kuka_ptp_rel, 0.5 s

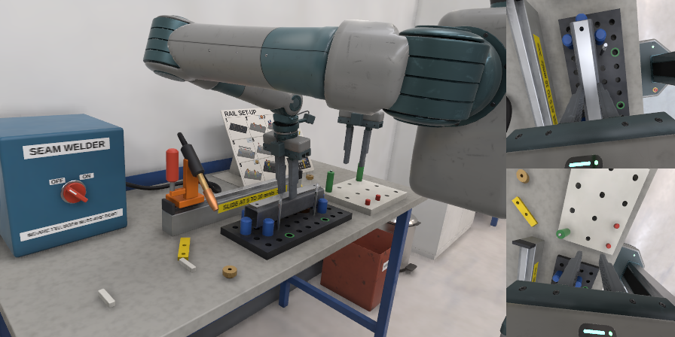R joints 92 63 -96 132 -93 86 -31, 451 -309 157, 0 0 -100, -99 -17 0, 40. L joints 94 17 -108 113 85 -63 6, 494 -32 100, 0 -18 -98, -100 1 0, 30. Torso joints 775. Base. Camera -98 726 444, 67 -69 -28, -71 -71 6

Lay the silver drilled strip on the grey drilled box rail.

R: PTP_REL {A1 -3.03, A2 2.81, A3 -1.56, A4 3.55, A5 -4.16, A6 -1.96, A7 1.09}
R: GRIP(31.5)
L: PTP_REL {A1 1.38, A2 0.05, A3 0.48, A4 0.35, A5 1.71, A6 -0.49, A7 -0.24}
L: GRIP(41.7)
